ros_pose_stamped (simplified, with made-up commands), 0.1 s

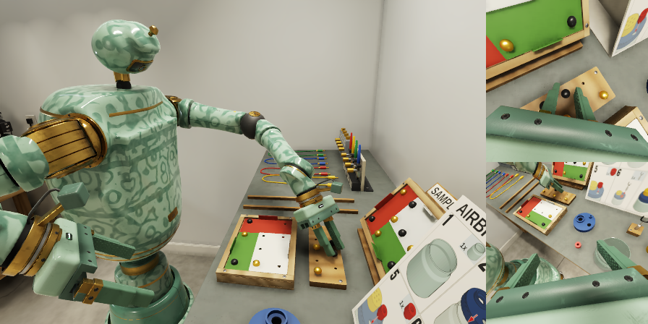R 292 -384 198, 53 52 -67, 70 -72 -1, 110. L 619 -71 40, 44 -39 -81, -66 -75 0, 28. Base. Camera 542 -675 474, -21 92 -32, 98 20 -7
right_pose: {position: {x: 0.2922, y: -0.3842, z: 0.1982}, orientation: {x: -0.847, y: -0.341, z: -0.376, w: 0.157}}
right_gripper: {position: 0.1100}
left_pose: {position: {x: 0.6194, y: -0.0709, z: 0.0401}, orientation: {x: 0.889, y: -0.338, z: 0.291, w: 0.109}}
left_gripper: {position: 0.0285}
base: {forward: 0.0000, left: 0.0000, turn_left: 0.000}

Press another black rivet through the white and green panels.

left_pose: {position: {x: 0.6197, y: -0.0711, z: 0.0366}, orientation: {x: 0.889, y: -0.338, z: 0.291, w: 0.108}}
left_gripper: {position: 0.0255}
base: {forward: 0.0001, left: -0.0001, turn_left: 0.000}
